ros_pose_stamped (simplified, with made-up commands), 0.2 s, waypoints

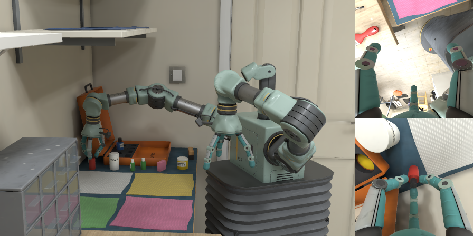R 613 -487 67, 7 -8 -99, 98 17 5, 27, tips 0 -22 146, 18 10 146, -19 10 146. L 301 232 224, 0 0 -100, -17 -99 0, 142, tips 0 82 147, 71 -41 147, -71 -41 147. Base. Camera 888 1431 643, -33 -92 -21, -94 33 0
right_pose: {position: {x: 0.6128, y: -0.4869, z: 0.0670}, orientation: {x: 0.642, y: 0.765, z: -0.009, w: 0.052}}
right_gripper: {position: 0.0270}
right_thumb: {thumb_x: 0.0000, thumb_y: -0.0223, thumb_z: 0.1459}
right_index: {index_x: 0.0180, index_y: 0.0104, index_z: 0.1455}
right_middle: {middle_x: -0.0187, middle_y: 0.0104, middle_z: 0.1456}
left_pose: {position: {x: 0.3013, y: 0.2319, z: 0.2241}, orientation: {x: -0.996, y: 0.085, z: -0.002, w: 0.002}}
left_gripper: {position: 0.1421}
left_thumb: {thumb_x: 0.0000, thumb_y: 0.0820, thumb_z: 0.1466}
left_index: {index_x: 0.0711, index_y: -0.0411, index_z: 0.1465}
left_middle: {middle_x: -0.0711, middle_y: -0.0410, middle_z: 0.1465}
base: {forward: 0.0000, left: 0.0000, turn_left: 0.000}

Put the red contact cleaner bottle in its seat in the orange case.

right_pose: {position: {x: 0.6128, y: -0.4866, z: 0.0644}, orientation: {x: 0.642, y: 0.764, z: -0.009, w: 0.052}}
right_gripper: {position: 0.0310}
right_thumb: {thumb_x: 0.0000, thumb_y: -0.0234, thumb_z: 0.1466}
right_index: {index_x: 0.0208, index_y: 0.0123, index_z: 0.1462}
right_middle: {middle_x: -0.0205, middle_y: 0.0114, middle_z: 0.1464}
left_pose: {position: {x: 0.3011, y: 0.2316, z: 0.2242}, orientation: {x: -0.997, y: 0.082, z: -0.001, w: -0.001}}
base: {forward: 0.0001, left: 0.0000, turn_left: 0.000}
